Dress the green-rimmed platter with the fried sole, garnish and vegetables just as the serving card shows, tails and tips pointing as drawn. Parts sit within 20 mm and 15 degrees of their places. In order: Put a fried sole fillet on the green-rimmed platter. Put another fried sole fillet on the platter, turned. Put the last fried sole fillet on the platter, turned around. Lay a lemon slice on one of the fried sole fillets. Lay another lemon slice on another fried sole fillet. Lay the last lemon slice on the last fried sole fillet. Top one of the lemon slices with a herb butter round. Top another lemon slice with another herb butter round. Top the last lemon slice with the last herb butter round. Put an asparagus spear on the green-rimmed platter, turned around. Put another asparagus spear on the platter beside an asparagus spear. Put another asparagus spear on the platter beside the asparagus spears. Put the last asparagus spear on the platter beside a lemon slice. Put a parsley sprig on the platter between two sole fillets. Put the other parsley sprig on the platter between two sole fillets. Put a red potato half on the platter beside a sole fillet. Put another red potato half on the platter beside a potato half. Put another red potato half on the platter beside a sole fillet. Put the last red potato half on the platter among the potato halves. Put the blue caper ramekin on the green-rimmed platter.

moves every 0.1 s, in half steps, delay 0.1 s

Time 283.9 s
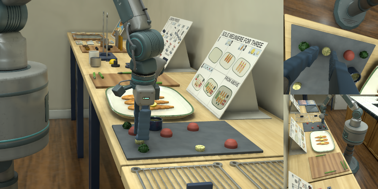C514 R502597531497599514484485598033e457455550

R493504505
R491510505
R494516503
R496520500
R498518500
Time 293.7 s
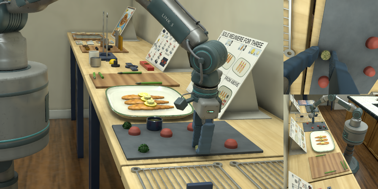C514 R542602521498599514484485598032e474483547

R498502502500500500486
hold
hold
R496500502
hold
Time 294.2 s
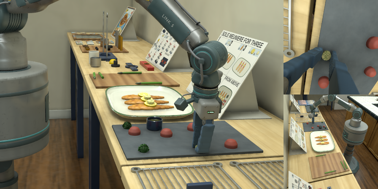C514 R542602521497599514484485598022e474484547

R496500502500500500493
R496500502500500500504
hold
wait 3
R495478507
R492458519
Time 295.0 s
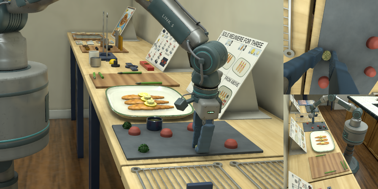C514 R542602521497599515484485598022e474482548

R484448550
R474456582
R469468605
R466480617
R464492621
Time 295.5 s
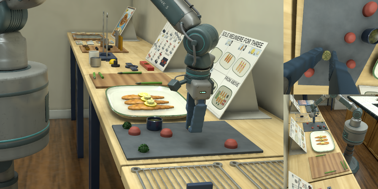C514 R536592544498599514484486598022e470465560

R463496621
R463496621
R463496621
R463496621
R465496621
